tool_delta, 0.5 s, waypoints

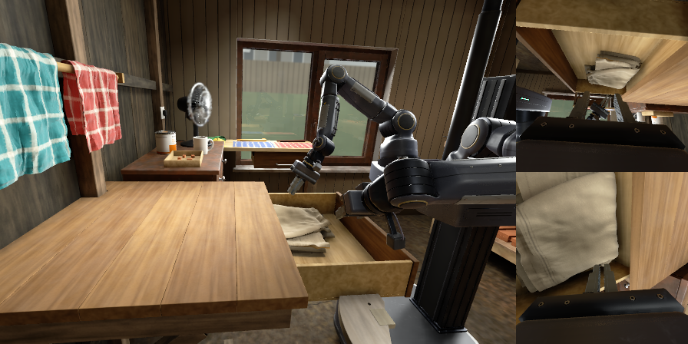R 154 355 938, -51 86 -4, -86 -51 -8, 7. L 245 270 559, -8 64 76, -100 -1 -9, 45. Base. Camera 1156, 1 28 96, 100 -4 0

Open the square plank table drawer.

R494532588485500500493 L500500500 B500500500
